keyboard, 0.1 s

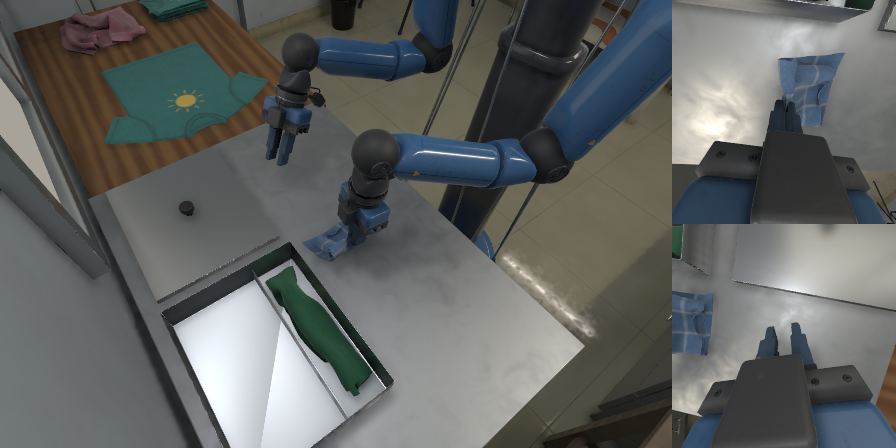R -119 630 638, -26 88 -39, -83 0 56, 22. L 56 652 439, -7 100 -3, -50 -1 87, 4. Base. Camera 729, 2 81 58, 100 -2 0

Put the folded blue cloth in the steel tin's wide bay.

L> a1 r6 w1 x4
